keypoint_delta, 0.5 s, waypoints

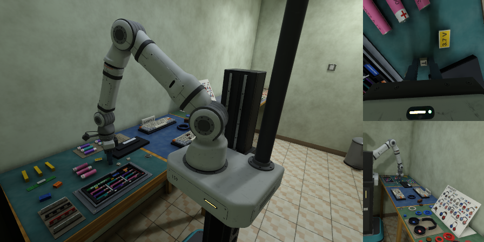R -335 511 756, 0 100 -1, -49 1 87, 25. Base. Camera 523, 1 36 93, 100 -3 0

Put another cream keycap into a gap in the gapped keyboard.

R499501500496501509506501491 B500500500
